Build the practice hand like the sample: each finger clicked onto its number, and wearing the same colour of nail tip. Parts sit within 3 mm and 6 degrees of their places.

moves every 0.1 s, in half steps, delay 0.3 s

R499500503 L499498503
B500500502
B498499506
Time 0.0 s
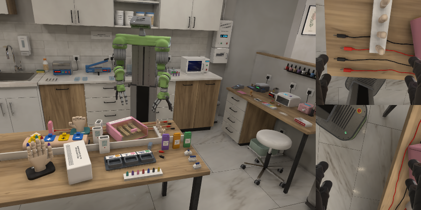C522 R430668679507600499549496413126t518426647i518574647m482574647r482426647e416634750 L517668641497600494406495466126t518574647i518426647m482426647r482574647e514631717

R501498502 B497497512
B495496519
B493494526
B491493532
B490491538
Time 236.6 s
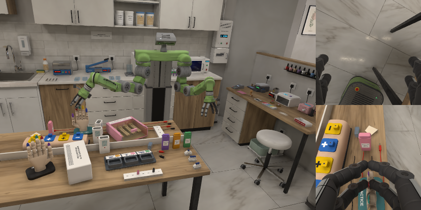C522 R357652605440578481470501596000t519493646i518507646m482508646r482492646e434634677 L614674645508596474423490437126t518574647i518426647m482426647r482574647e581652722

hold
hold
R504470503
R511442508t500497500i500503500m500503500r500497500
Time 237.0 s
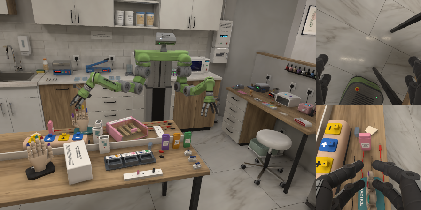C522 R357652606440578481470501596014t519485647i518515647m482515646r482485646e434634677 L614674645508596474423490437126t518574647i518426647m482426647r482574647e581652722

R539426529t500492500i500508500m500508500r500492500
R572432552t500487500i500513500m500513500r500487500
R591446566t500488500i500513500m500513500r500487500
R593464570
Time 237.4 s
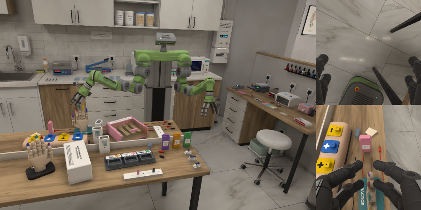C522 R358647606440578481470501595016t519484647i518516647m482516646r482484646e434631676 L614674645508596474423490437126t518574647i518426647m482426647r482574647e581652722

R576480559
R553490542e525516521 Le501498497
R526496522e511508508
Re503502501
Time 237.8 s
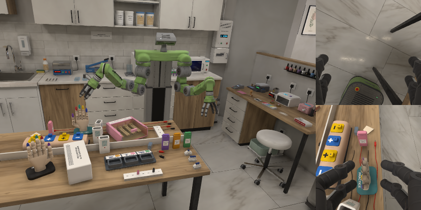C522 R374636617439577480470501595044t519470647i518530647m482530647r482470646e443633684 L614674645508596474423490437126t518574647i518426647m482426647r482574647e581652722

hold
hold
hold
hold
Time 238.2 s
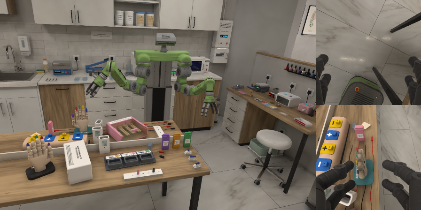C522 R381634622440577480470501595046t519469647i518531647m482531647r482469646e447635687 L614674645508596474423490437126t518574647i518426647m482426647r482574647e581652722

hold
hold
hold
hold
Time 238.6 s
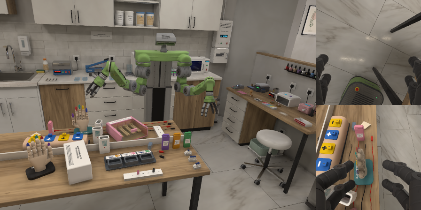C522 R381635622440578481470501595046t519469647i518531647m482531647r482469646e447635687 L614674645508596474423490437126t518574647i518426647m482426647r482574647e581652722

hold
hold
hold
hold
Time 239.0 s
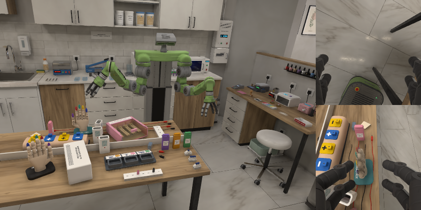C522 R381635622440578481470501595046t519469647i518531647m482531647r482469646e447635687 L614674645508596474423490437126t518574647i518426647m482426647r482574647e581652722

done
